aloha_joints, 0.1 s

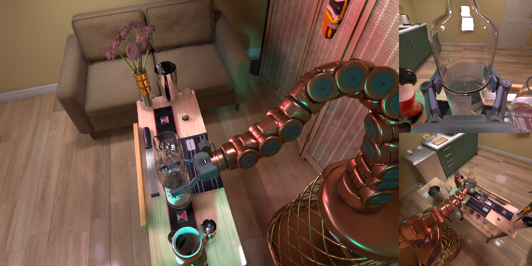R joints 8 5 18 32 -28 -12 -17, 712 -59 1133, 99 12 -10, 12 -99 2, 74. Torso joints 526. Camera 672 321 1780, -9 -62 -78, -98 21 -6
[0.141, 0.081, 0.313, 0.552, -0.489, -0.218, -0.293, 0.77, 0.526]

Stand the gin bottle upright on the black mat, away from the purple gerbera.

[0.162, 0.096, 0.309, 0.563, -0.507, -0.240, -0.300, 0.67, 0.527]
